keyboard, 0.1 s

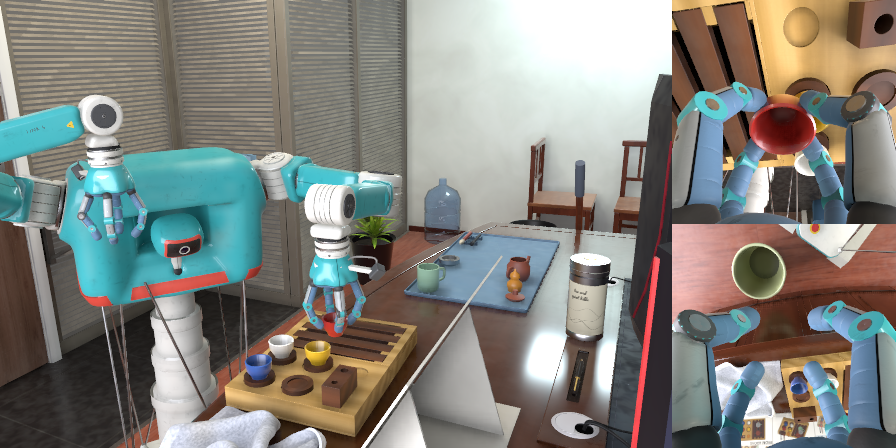R -414 284 1028, 0 100 1, 98 0 21, 51, tips 0 -32 123, 32 0 123, 0 32 123, -32 0 123. L -16 442 961, 0 100 1, 24 1 -97, 39, tips 0 24 123, 26 0 123, 0 -28 123, -26 0 123. Base. Camera 564, -1 26 96, 100 3 0

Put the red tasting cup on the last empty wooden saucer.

L> a15 s18 x15
